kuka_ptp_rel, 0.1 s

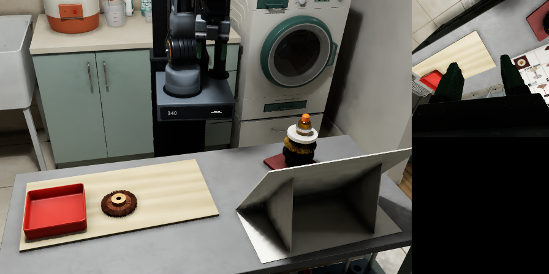R joints -9 -4 100 0 85 18, 406 55 360, 0 -1 -100, 16 99 -1, 58. Torso joints 524. Camera 1489 -114 814, -82 12 -57, 12 99 4

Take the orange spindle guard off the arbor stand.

PTP_REL {A1 -2.74, A2 2.53, A3 -1.29, A4 -0.31, A5 -0.87, A6 4.86}
GRIP(52.2)
